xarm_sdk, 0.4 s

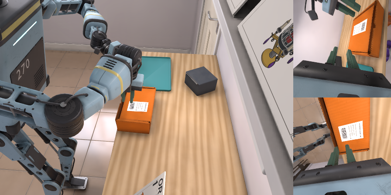R 464 -10 134, -8 2 -100, 100 -2 -8, 22. L 444 168 165, 78 -56 -28, -34 0 -94, 30. Base. Camera 613 -734 811, -7 74 -67, 99 10 0
right.set_servo_cartesian([464.2, -10.4, 134.4, -175.6, -1.2, 88.6])
right.set_gripper_position(171)
left.set_servo_cartesian([443.6, 167.7, 165.2, -106.7, -10.7, -122.5])
left.set_gripper_position(232)
base.move(0.0, 0.0, 0.0)

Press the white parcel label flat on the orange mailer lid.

right.set_servo_cartesian([445.1, -90.9, 178.7, -175.3, -1.0, 88.5])
right.set_gripper_position(394)
left.set_servo_cartesian([443.7, 167.3, 164.8, -106.8, -10.7, -122.5])
base.move(0.0, -0.1, 0.0)
